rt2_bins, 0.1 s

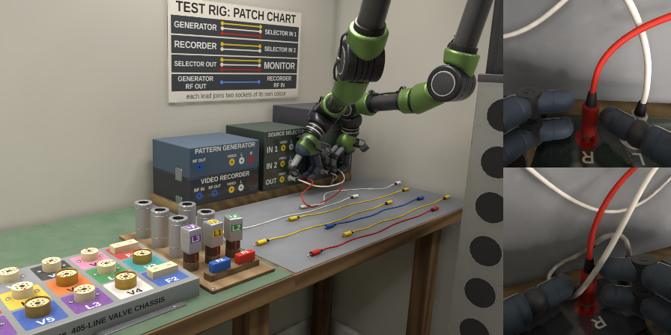R 515 -184 51, 7 47 -88, -13 88 46, 18, tips 0 -19 130, 12 17 131, -12 17 130. L 516 -28 50, 13 1 -99, 3 100 2, 18, tips 0 18 130, 12 -17 131, -12 -17 130. Base. Camera -471 1099 413, 72 -66 -21, -67 -74 3

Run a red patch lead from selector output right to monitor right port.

0 127 128 128 128 126 125 220 128 128 128 128 128 128 128 128 128 127 129 128 129 127 126 219 128 128 128 128 128 128 128 128 128 128 128 128
